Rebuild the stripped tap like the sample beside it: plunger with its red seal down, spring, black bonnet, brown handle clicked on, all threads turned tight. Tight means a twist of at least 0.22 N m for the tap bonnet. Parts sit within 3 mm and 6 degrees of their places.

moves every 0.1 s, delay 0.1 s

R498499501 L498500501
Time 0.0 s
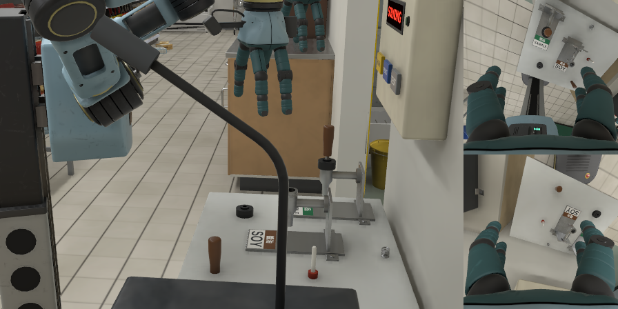C518 R514546475500600500472500596112t519434631i519566631m481566631r481434631e449505437 L537535561500600500528500404112t519566631i519434631m481434631r481566631e476514592

B500504500
B500515500
B499530500
B499543500
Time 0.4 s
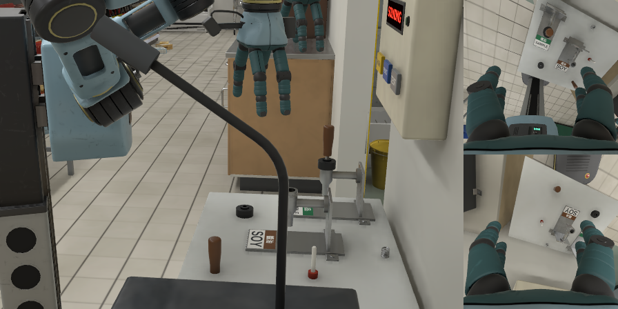C518 R513547479500600501472499596112t519434631i519566631m481566631r481434631e447504444 L536535565500600501528501404112t519566631i519434631m481434631r481566631e474514599

B499553500
R498498504 B499558500
B498559499
B498555499
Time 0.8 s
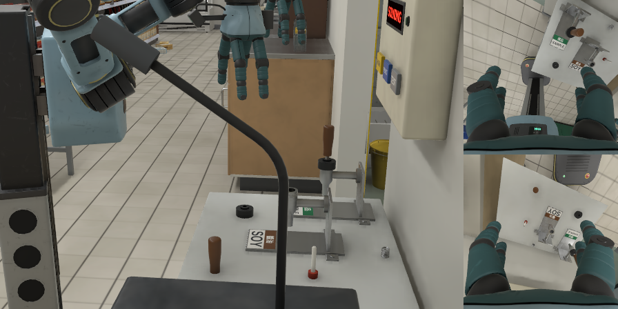C518 R505546505500600500472500596112t519434631i519566631m481566631r481434631e440505467 L528535591500600500528500404112t519566631i519434631m481434631r481566631e467514622

B499548500
B500538500
B500525500
hold
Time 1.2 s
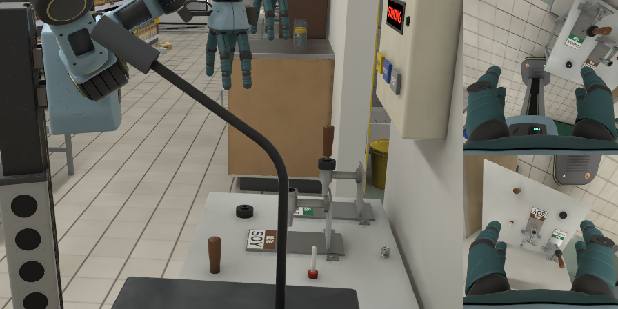C518 R500546522500600500472500596112t519434631i519566631m481566631r481434631e435505483 L523535607500600500528500404112t519566631i519434631m481434631r481566631e462514637

hold
hold
hold
L497499504
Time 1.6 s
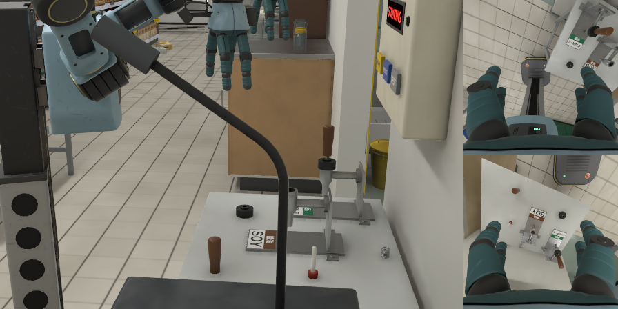C518 R500547519500600501472499596112t519434631i519566631m481566631r481434631e435505483 L523536605500600501528501404112t519566631i519434631m481434631r481566631e462514637

hold
hold
hold
hold
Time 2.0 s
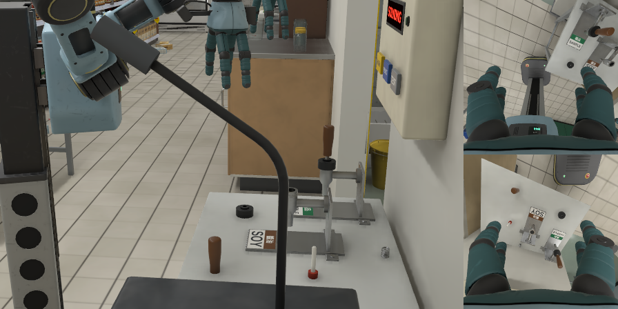C518 R500546521500600500472500596112t519434631i519566631m481566631r481434631e435505483 L523535607500600500528500404112t519566631i519434631m481434631r481566631e462514638

hold
hold
hold
hold
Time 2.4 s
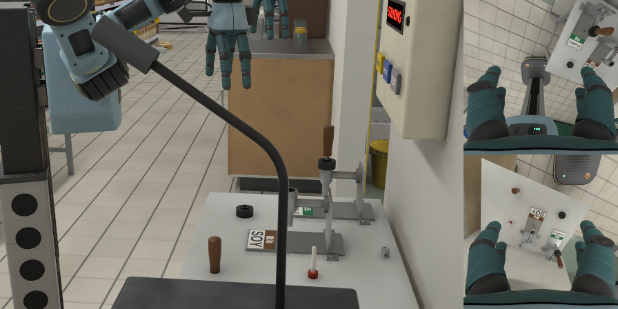C518 R500546521500600500472500596112t519434631i519566631m481566631r481434631e435505483 L523535606500600500528500404112t519566631i519434631m481434631r481566631e462514638

hold
R502504497t500512500i500488500m500488500r500512500
R507510494500501499500
R513518490t500511500i500489500m500489500r500511500
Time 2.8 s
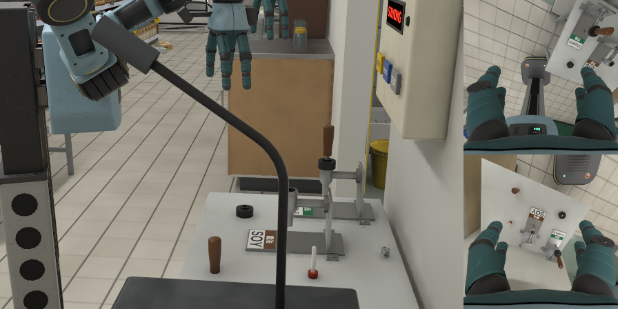C518 R501548519500600500473500596096t519445632i519556632m481556632r481444632e435505483 L523535606500600500528500404112t519566631i519434631m481434631r481566631e462514638

R519525485500502498500t500510499i500490499m500490499r500510499
R525533480500504498500t500511500i500490500m500490500r500510500
R530540475501505497500t500511500i500489500m500489500r500511500
R534546472501506496500t500512500i500489500m500489500r500511500
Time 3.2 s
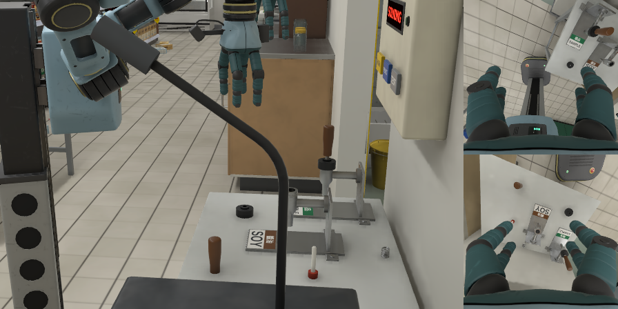C518 R509557514501600501476499597076t519455631i519547631m481547631r481453631e439508481 L523535606500600500528500404112t519566631i519434631m481434631r481566631e462514638

R536549470501506495500t500512500i500489500m500489500r500511500
R537550470500507494500t500511500i500489500m500489500r500511500
R537551470500508494500t500512500i500489500m500489500r500511500
R537551470500508493500t500511500i500488500m500488500r500512500
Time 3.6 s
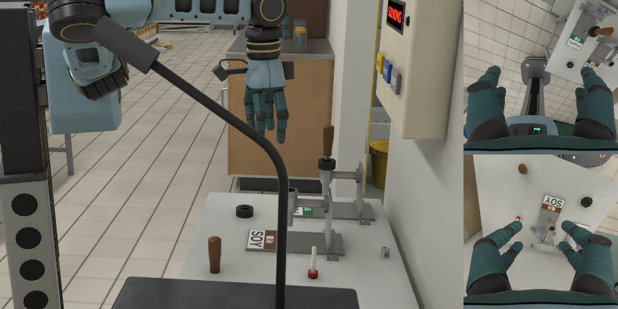C518 R521573505506600502483499599050t519469631i519535632m481535632r481465632e445513478 L523535606500600500528500404112t519566631i519434631m481434631r481566631e462514638

R536552469499508493500t500505500i500488500m500488500r500512500
R536552470499508493500t500505500i500494500m500494500r500506500
R535551471499507494500t500501499
R533549473500506495500t500506499i500494498m500494498r500506498
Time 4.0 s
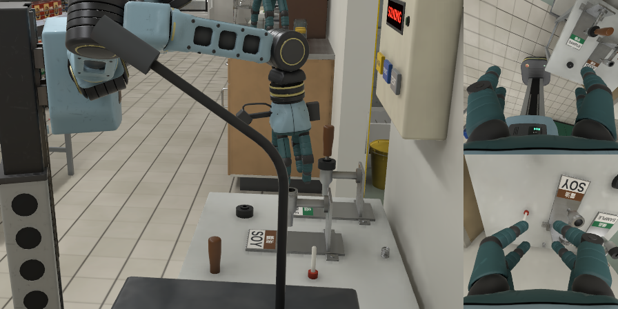C518 R533590495512599502491499600034t519476631i519525632m481525632r481474632e453520476 L523535606500600500528500404112t519566631i519434631m481434631r481566631e462514638

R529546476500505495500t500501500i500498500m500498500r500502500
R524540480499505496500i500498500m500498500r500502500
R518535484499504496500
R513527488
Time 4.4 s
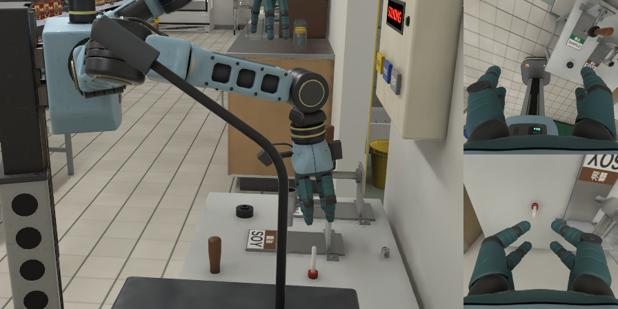C518 R542603488516599501496500600030t519477631i519523631m481523631r481477631e460531475 L523535606500600500528500404112t519566631i519434631m481434631r481566631e462514638

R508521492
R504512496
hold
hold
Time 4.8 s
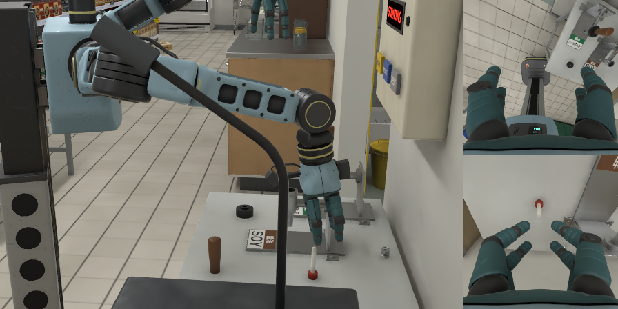C518 R545609486517599501497500600030t519477631i519523631m481523631r481477631e461536474 L523535606500600500528500404112t519566631i519434631m481434631r481566631e462514638

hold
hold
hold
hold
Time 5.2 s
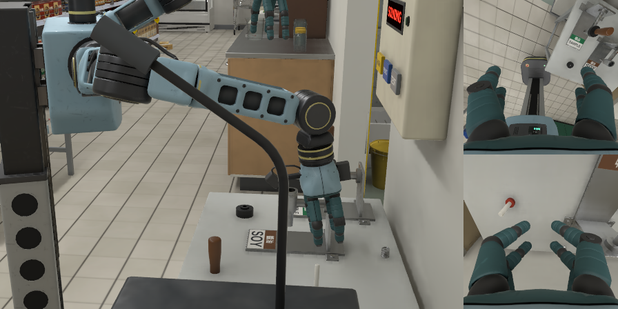C518 R545609486517598500497500600030t519477631i519523631m481523631r481477631e461536474 L523535606500600500528500404112t519566631i519434631m481434631r481566631e462514638

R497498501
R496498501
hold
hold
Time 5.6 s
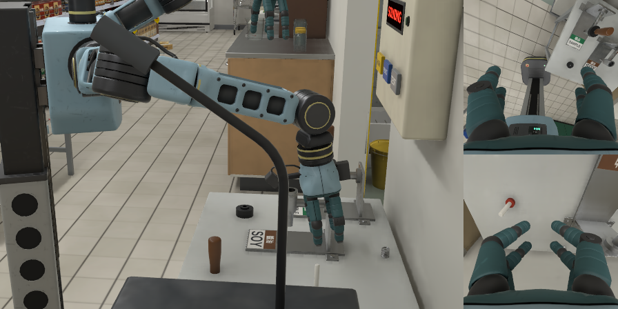C518 R544609486517598500497500600030t519477631i519523631m481523631r481477631e461535474 L523535606500600500528500404112t519566631i519434631m481434631r481566631e462514638

hold
hold
R498493499
R498488495
R497489484
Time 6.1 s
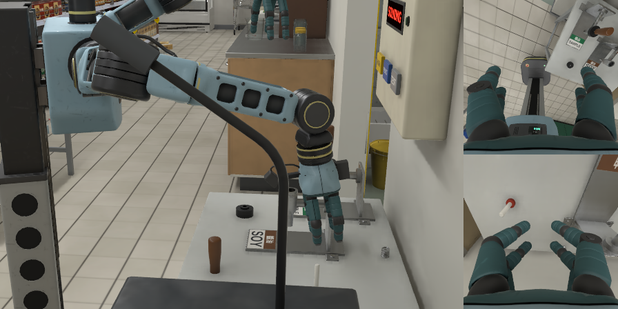C518 R544608485517598500497500600030t519477631i519523631m481523631r481477631e461534474 L523535606500600500528500404112t519566631i519434631m481434631r481566631e462514638

R496494472500501500500
R496500465
R496505465
R496507471
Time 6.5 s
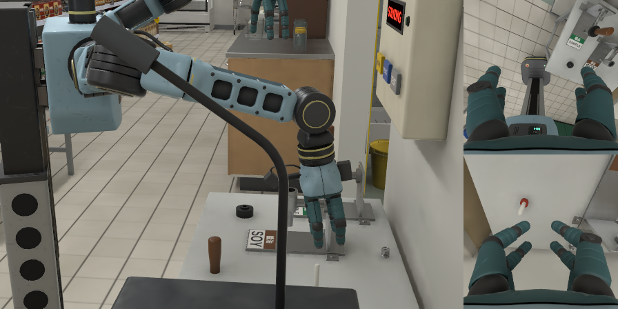C518 R544607474517599501498499600030t519477631i519523631m481523631r481477631e460533474 L523535606500600500528500404112t519566631i519434631m481434631r481566631e462514638

R496506478
R497504487
hold
R498500498
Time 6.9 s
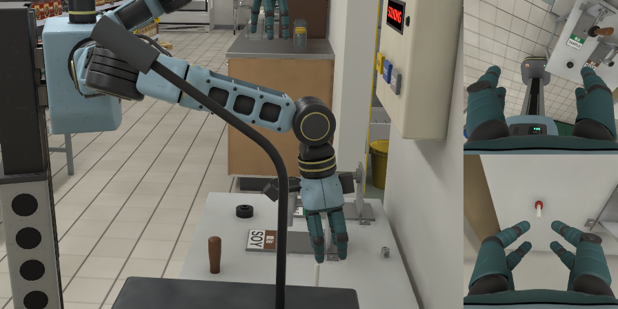C518 R543609470517599501498500600030t519477631i519523631m481523631r481477631e459534474 L523535606500600500528500404112t519566631i519434631m481434631r481566631e462514638

hold
hold
hold
R498503500t500505500i500495500m500495500r500505500
R498507500t500504499i500494498m500494498r500506498
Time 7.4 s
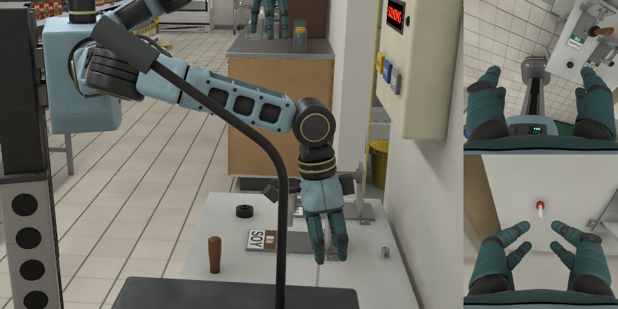C518 R543609470517598500498500600029t519478631i519522631m481522631r481478631e459534474 L523535606500600500528500404112t519566631i519434631m481434631r481566631e462514638

R499513500t500504500i500496500m500496500r500504500
R499516500t500503499i500495499m500495499r500505499
R499516501t500499500i500501500m500501500r500499500
R498513501t500503499i500495499m500495499r500505499
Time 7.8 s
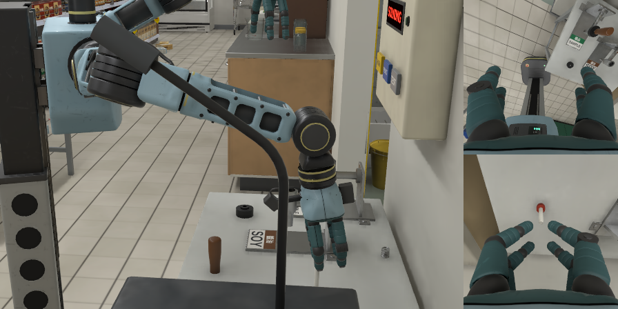C518 R543614469517599500498500600019t519482630i519517631m481517631r481483631e460537473 L523535606500600500528500404112t519566631i519434631m481434631r481566631e462514638

Rt500500501i500501501m500501501r500499501
hold
Ri500502501m500502501r500498501
hold
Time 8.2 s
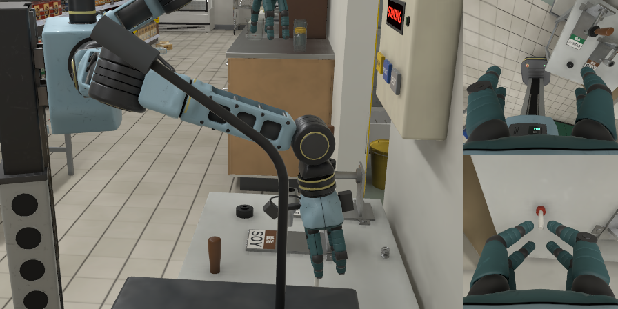C518 R543616470517599500498500600020t519482631i519518631m481518631r481482631e460538473 L523535606500600500528500404112t519566631i519434631m481434631r481566631e462514638

hold
Rt500506500i500495500m500495500r500505500
hold
R498499501t500506500i500495500m500495500r500505500
Rt500506500i500494500m500494500r500506500
Rt500506500i500495500m500495500r500505500
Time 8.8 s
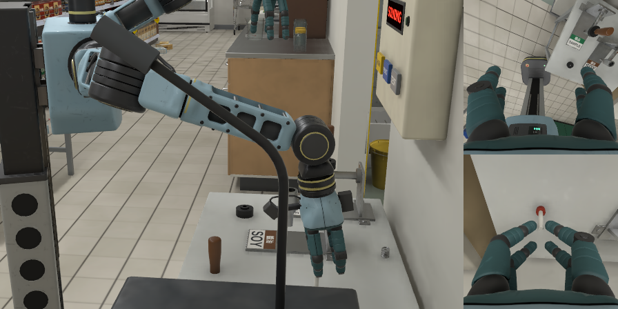C518 R543616470517599500498500600008t519489632i519513631m481513631r481487631e460538473 L523535606500600500528500404112t519566631i519434631m481434631r481566631e462514638

Rt500506500i500494500m500494500r500506500
Rt500501500i500500499m500494500r500506500
Rt500503499i500497499m500498500r500502500
Rt500508496i500488495m500492496r500508496
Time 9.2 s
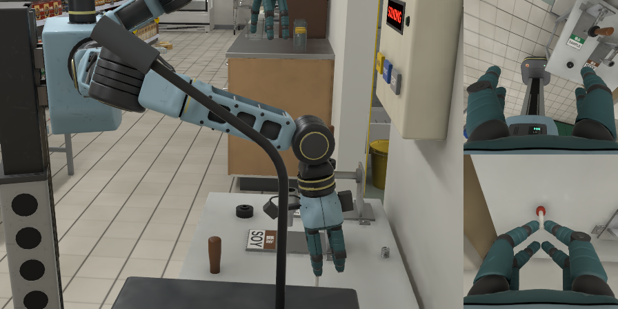C518 R543616470517599500498500600005t519491632i519512632m481507632r481493632e460538473 L523535606500600500528500404112t519566631i519434631m481434631r481566631e462514638

Rt500513494i500480491m500485492r500515492
Rt500516492i500476488m500481489r500519489
hold
R498495501
R498488501
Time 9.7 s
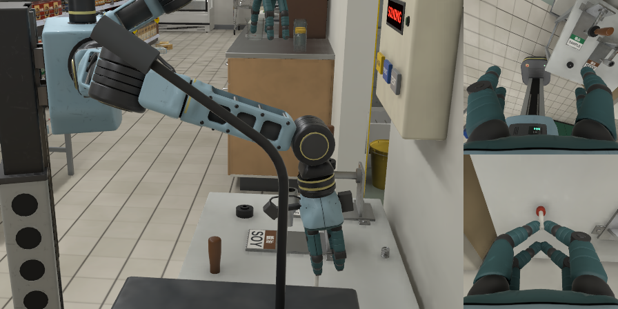C518 R543616470517599500498500600002t519493631i519511632m481505630r481495630e460538473 L523535606500600500528500404112t519566631i519434631m481434631r481566631e462514638

R498478505
R497469512
R495461524
R493455537
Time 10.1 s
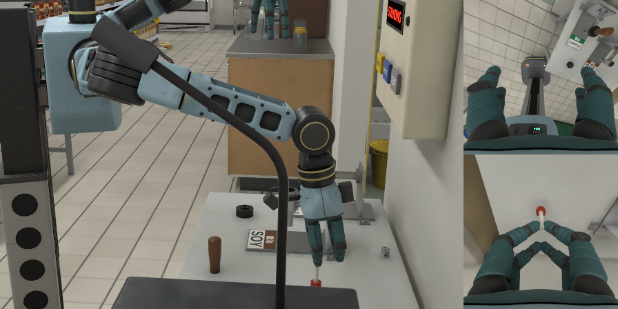C518 R543610472517598500498500600002t519493631i519511632m481505630r481495630e459533474 L523535606500600500528500404112t519566631i519434631m481434631r481566631e462514638

R491454547
R490454555
R490457560
R489460563e500484506
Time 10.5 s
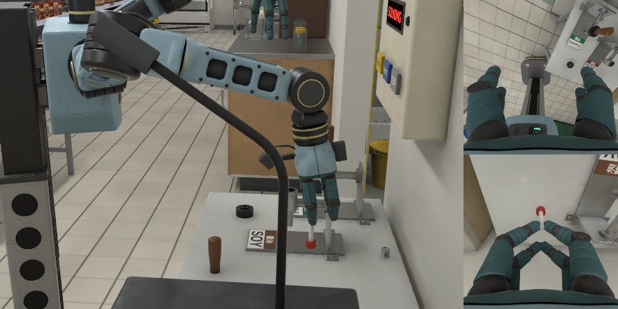C518 R541595486518598500498501600002t519493631i519511632m481505630r481495630e457523476 L523535606500600500528500404112t519566631i519434631m481434631r481566631e462514638

R489464564
R490469562
R490476557
R491482550501499500500
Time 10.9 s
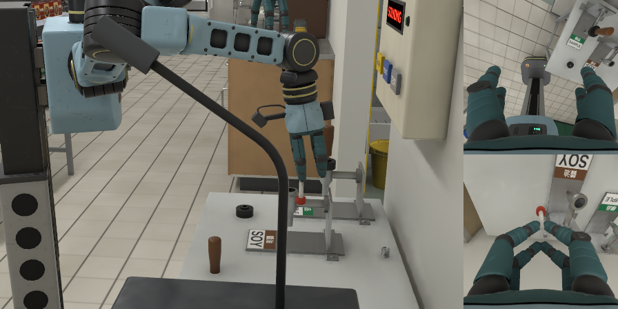C518 R538584506518598499498501600002t519493631i519511632m481505630r481495630e458518479 L523535606500600500528500404112t519566631i519434631m481434631r481566631e462514638

R493490541
R495498530
R496502520
hold
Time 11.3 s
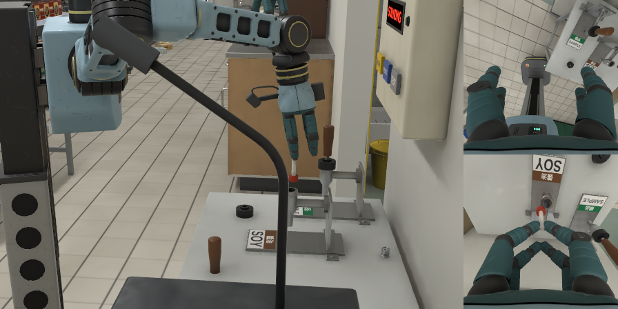C518 R536581518518598500498501600002t519493631i519511632m481505630r481495630e460515481 L523535606500600500528500404112t519566631i519434631m481434631r481566631e462514638

hold
hold
hold
R498502500501500501500
R498506499502500501500
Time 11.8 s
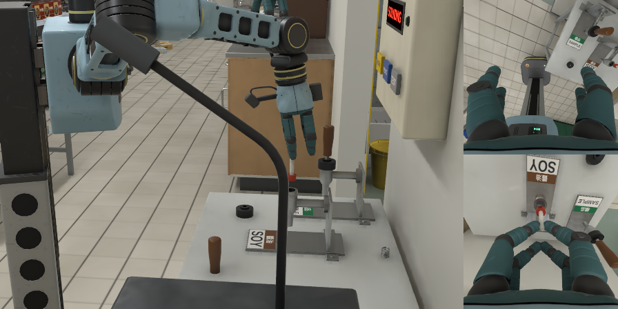C518 R536582520518598500498500600002t519493631i519511632m481505630r481495630e461515481 L523535606500600500528500404112t519566631i519434631m481434631r481566631e462514638

R498509499502500501500
R499510499502500501500
R499510500
R499510500
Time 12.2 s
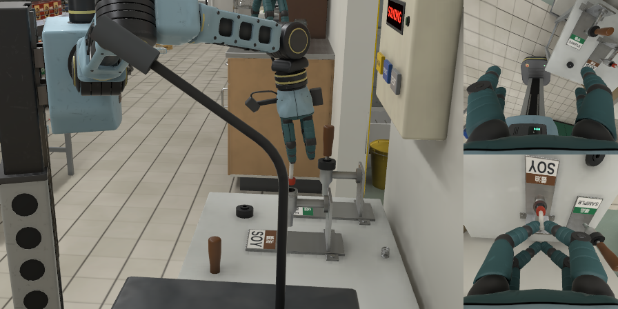C518 R536585519516599503498498600002t519493631i519511632m481505630r481495630e461517481 L523535606500600500528500404112t519566631i519434631m481434631r481566631e462514638

R498509501
R498509501
hold
hold
